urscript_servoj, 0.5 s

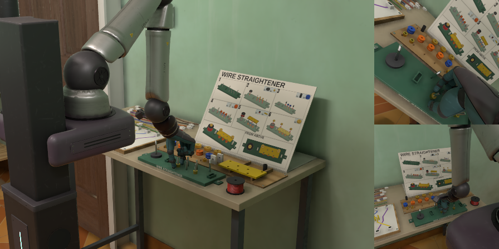R joints -8 55 -4 131 -4 -43 5, 421 41 21, 0 0 -100, 100 10 0, 11, tips 15 28 125, 15 66 126, 7 42 72, -10 41 63, -21 39 57. Torso joints 768. Base. Camera -634 -1068 632, 67 68 -30, 71 -70 0
servoj([-0.1412, 0.9646, -0.0753, 2.2888, -0.0687, -0.7557, 0.0892])
rq_move(226)
set_thumb([0.015, 0.028, 0.125])
set_index([0.015, 0.066, 0.126])
set_middle([0.007, 0.042, 0.072])
set_ring([-0.010, 0.041, 0.063])
set_little([-0.021, 0.039, 0.057])
set_torso([0.768])
set_base([0.000, 0.000, 0.0000])

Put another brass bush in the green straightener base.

servoj([-0.1440, 0.8159, -0.0800, 2.3181, -0.0548, -0.6377, 0.1007])
rq_move(224)
set_index([0.015, 0.065, 0.126])
set_middle([0.006, 0.043, 0.074])
set_ring([-0.010, 0.040, 0.066])
set_little([-0.021, 0.039, 0.059])
